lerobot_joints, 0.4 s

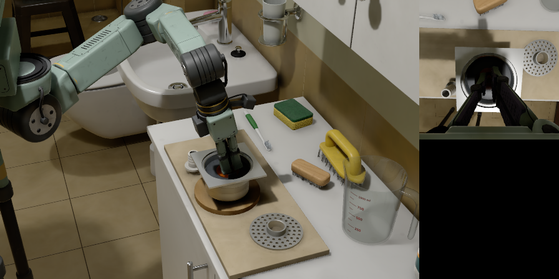R joints -39 106 74 120 82 96 -93, 636 -154 102, 23 4 -97, 16 -99 0, 9. Torso joints 618. Camera 400 -1213 898, 15 81 -56, 98 -19 -1
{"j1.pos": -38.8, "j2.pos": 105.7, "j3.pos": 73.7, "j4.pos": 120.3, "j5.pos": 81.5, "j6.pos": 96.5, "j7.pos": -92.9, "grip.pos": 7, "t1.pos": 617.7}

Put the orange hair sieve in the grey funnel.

{"j1.pos": -38.8, "j2.pos": 105.7, "j3.pos": 73.7, "j4.pos": 120.2, "j5.pos": 81.5, "j6.pos": 96.5, "j7.pos": -92.9, "grip.pos": 20, "t1.pos": 617.6}
